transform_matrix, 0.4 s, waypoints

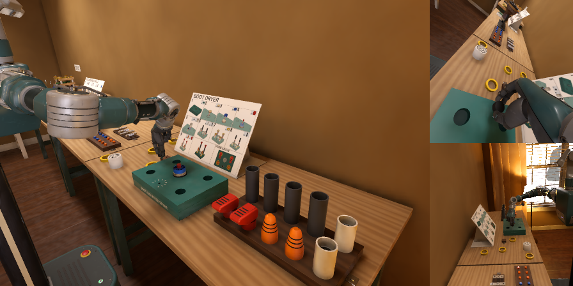R 422 -282 111, 1 0 -100, 25 97 0, 20, tips 15 29 124, 24 62 126, 6 65 125, -10 41 57, -21 40 52. Base. Camera -3 -1101 498, 60 70 -37, 74 -67 -5
matrix: -0.967 0.255 0.006 0.422 0.255 0.967 0.001 -0.282 -0.006 0.002 -1.000 0.111; gripper: 0.020; thumb: 0.015 0.029 0.124; index: 0.024 0.062 0.126; middle: 0.006 0.065 0.125; ring: -0.010 0.041 0.057; little: -0.021 0.040 0.052
base: 0.000 0.000 0.000

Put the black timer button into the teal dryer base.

matrix: -0.967 0.254 0.002 0.368 0.254 0.967 0.000 -0.359 -0.002 0.001 -1.000 0.114; gripper: 0.005; thumb: 0.018 0.044 0.119; index: 0.023 0.053 0.123; middle: 0.006 0.058 0.123; little: -0.021 0.041 0.052
